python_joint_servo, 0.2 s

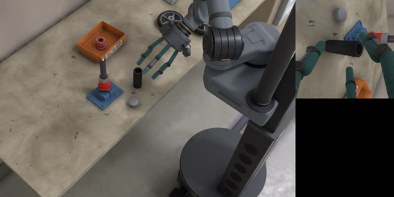R joints -66 109 60 128 51 58 -144, 378 192 864, 19 78 -60, -35 62 70, 76. Torso joints 784. Base. Camera -220 959 2064, 35 -46 -82, -76 -65 4
arm.servo_j([-1.160, 1.904, 1.042, 2.233, 0.892, 1.016, -2.511])
arm.gripper.move(0.076)
torso.move(0.784)
base.move(0.000, 0.000, 0.000)

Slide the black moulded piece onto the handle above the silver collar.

arm.servo_j([-1.232, 1.885, 1.104, 2.201, 1.011, 1.018, -2.555])
